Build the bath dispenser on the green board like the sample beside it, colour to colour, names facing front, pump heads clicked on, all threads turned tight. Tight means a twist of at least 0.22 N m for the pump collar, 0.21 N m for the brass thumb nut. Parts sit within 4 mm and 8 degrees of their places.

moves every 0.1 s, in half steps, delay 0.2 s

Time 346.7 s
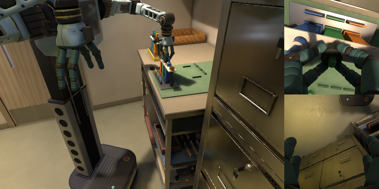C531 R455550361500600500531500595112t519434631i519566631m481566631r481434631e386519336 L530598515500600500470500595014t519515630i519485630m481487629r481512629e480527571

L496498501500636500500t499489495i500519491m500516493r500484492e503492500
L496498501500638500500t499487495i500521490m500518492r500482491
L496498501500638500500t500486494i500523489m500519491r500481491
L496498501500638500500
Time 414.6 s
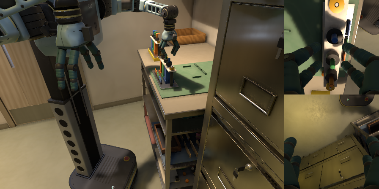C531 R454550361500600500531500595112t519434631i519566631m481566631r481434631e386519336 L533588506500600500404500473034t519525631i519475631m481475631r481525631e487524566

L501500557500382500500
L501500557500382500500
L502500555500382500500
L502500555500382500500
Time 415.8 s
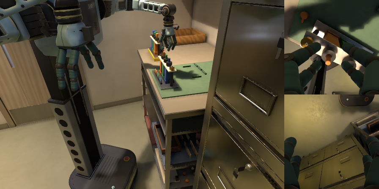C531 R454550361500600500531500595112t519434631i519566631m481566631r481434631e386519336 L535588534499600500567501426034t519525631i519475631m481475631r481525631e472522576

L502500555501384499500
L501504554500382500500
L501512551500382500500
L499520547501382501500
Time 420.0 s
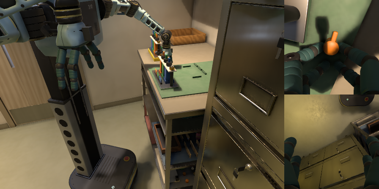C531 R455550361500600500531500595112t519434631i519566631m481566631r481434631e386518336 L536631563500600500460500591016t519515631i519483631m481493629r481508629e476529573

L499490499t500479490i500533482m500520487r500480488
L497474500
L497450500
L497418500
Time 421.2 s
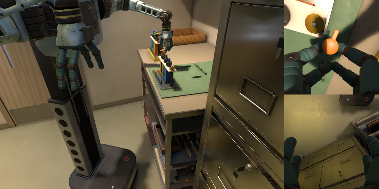C531 R454550361500600500531500595112t519434631i519566631m481566631r481434631e386518336 L535597554502600498459502591014t519513630i519483631m481496627r481506627e465521579

L483458400494500500500t500484493i500529485m500516491r500484491
L487482427
L492500456r500485491
L495508479497502500500i500529486
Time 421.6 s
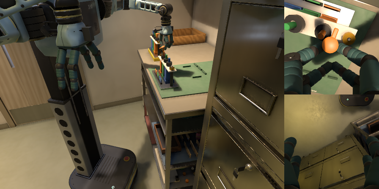C531 R454550361500600500531500595112t519434631i519566631m481566631r481434631e386518336 L533587536503600496459505591014t519513630i519483631m481496627r481506628e466520578

Lt500490496i500519492m500508496r500492496
Lt500495499i500511496m500502500r500499500
hold
Lm500502499
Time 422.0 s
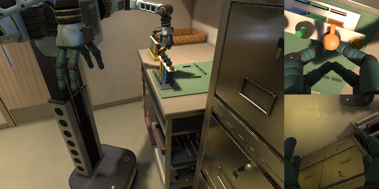C531 R455550361500600500531500595112t519434631i519566631m481566631r481434631e386518336 L532588532503600495460506591011t519512630i519485631m481495628r481507628e468521577

Li500511496m500502499r500499499
Lt500494498i500509497m500500499r500500499
L500500500501502504500t500495498
L501502501502504510500i500508497r500501500
L507504501500510520500r500499500
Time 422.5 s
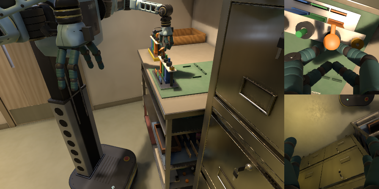C531 R455550361500600500531500595112t519434631i519566631m481566631r481434631e386518336 L532588532503600495460506591012t519514631i519485631m481494628r481508628e468521577

L510506501500514528500t500494498i500510497m500501500
L511506500501516534500i500511496m500502499r500497499
L511506500501516534500t500493498i500512496m500504499r500496499
L510504498500514528500i500511496m500502499r500498499
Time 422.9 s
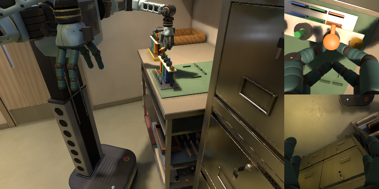C531 R454550361500600500531500595112t519434631i519566631m481566631r481434631e386518336 L533589532493600495464502593012t519513631i519485631m481494628r481509628e473523575

L506502497499512521500i500510496e542506474
L501500499t500494498m500501500r500499500
L499500499500504506500t500495498i500509497r500499500
Lm500500501r500501500
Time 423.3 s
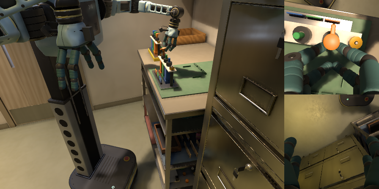C531 R455550361500600500531500595112t519434631i519566631m481566631r481434631e386518336 L535590532475597496472497596012t519513631i519485631m481494628r481508628e481526570

Li500508497
L499498501
hold
L499500501497500506500m500500499
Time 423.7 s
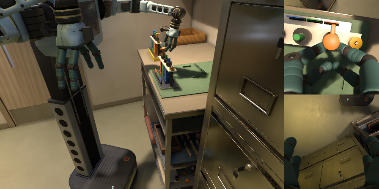C531 R454550361500600500531500595112t519434631i519566631m481566631r481434631e386518336 L535590532473596497474496596012t519513631i519485631m481494629r481509629e483525569

L497506503490498519500
L497508503488498521500
L499510501492498517500
L499508501496500507500i500510497m500501500r500498500
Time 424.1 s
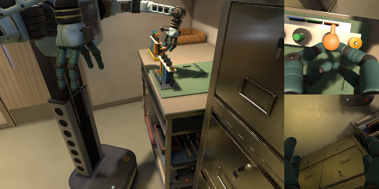C531 R454550361500600500531500595112t519434631i519566631m481566631r481434631e386518336 L535590532470595495474497596012t519513631i519485631m481494629r481509628e484526569

L497506500t500494498
L497504500i500510496m500502499
L497504500
L497504500
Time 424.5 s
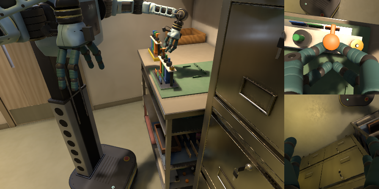C531 R455550361500600500531500595112t519434631i519566631m481566631r481434631e386518336 L535592532463592491473499596012t519513631i519485631m481494628r481509628e486527567

L497506500t500495498i500509497m500501500r500500499
L497506500
L497508500t500495498
Lt500494498i500509497m500502499r500497499
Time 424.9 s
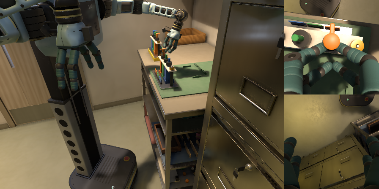C531 R454550361500600500531500595112t519434631i519566631m481566631r481434631e386518336 L534592532463592491473499596011t519513631i519486631m481494628r481509629e486527567

L497504500t500492497i500512495m500505498r500494498
Lt500490496i500515494m500508496r500492497
Lt500489496i500517493m500509496r500491496
Lt500488496i500518493m500510495r500490496
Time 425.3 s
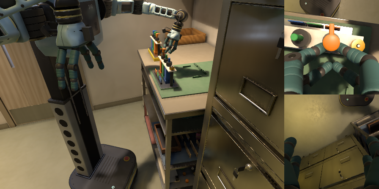C531 R455550361500600500531500595112t519434631i519566631m481566631r481434631e386518336 L535593532463592491473499596010t519512631i519486631m481495628r481508628e486527567

Lt500488495i500519492m500511494r500488495
Lt500489495i500518492m500510495r500490495
L494500497500506500500t500491496i500516493m500508496r500492496
L493500496500512500500t500492497i500513494m500506497r500494497
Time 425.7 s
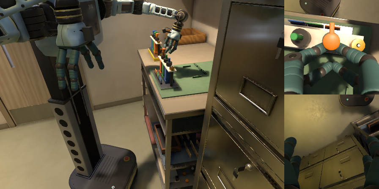C531 R455550361500600500531500595112t519434631i519566631m481566631r481434631e386518336 L535593532463592491473499596008t518511630i519487630m481495628r481507628e486527567

L491500494500516500500t500495499i500509497m500505498r500495498
L490502493500516500500r500495498
Lt500495498i500508497m500504498r500496498
Lt500496499i500507498m500503499r500497499
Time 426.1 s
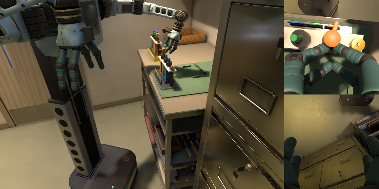C531 R455550361500600500531500595112t519434631i519566631m481566631r481434631e386518336 L535593532462592493478499597003t518509630i519490629m481495628r481507628e487527566

L491504497t501497499i500505499m500501500r500499500
Lt501498499i500504499r500499500
Li500503499m500500499r500501500
Lt500498500i500502499m500499500r500501500
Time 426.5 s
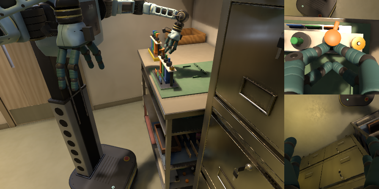C531 R455550361500600500531500595112t519434631i519566631m481566631r481434631e386518336 L535593531462592494482499598004t518510630i519489630m481494629r481508629e487528566

Lt500498500i500503499m500500499r500500499
Lt500495498i500507497m500504498r500495498
L497498500t500493497i500509496m500506497r500494497
Li500509497r500494498
